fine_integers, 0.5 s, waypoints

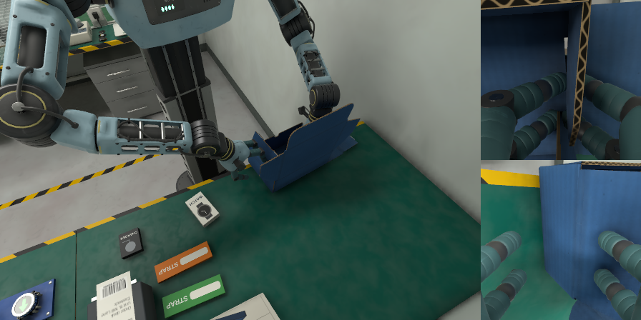R 383 -2 96, 4 56 -83, 5 83 56, 60, tips 19 -39 131, 19 37 131, -19 37 131, -19 -39 131. L 397 248 17, 1 0 -100, 14 99 0, 0, tips 18 13 130, 19 -1 128, -19 -6 130, -19 7 130. Base. Camera 724 -239 659, -53 31 -79, 56 83 -5
38297,-186,9603,965,29843,9069,6034,1883,-3906,13089,1857,3749,13077,-1857,3734,13072,-1857,-3886,13120,39733,24772,1667,2189,31238,47,0,1835,1267,13005,1857,-108,12841,-1857,-648,13000,-1857,739,13013,0,0,0

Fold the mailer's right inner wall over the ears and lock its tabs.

38500,1557,9079,982,29715,9545,4413,1883,-2990,12989,1857,2380,12901,-1857,2352,12919,-1857,-2518,12921,39572,24743,845,2247,31342,-42,0,1866,216,12606,1857,1063,12216,-1857,934,12214,-1857,-1025,12155,-6,1,4
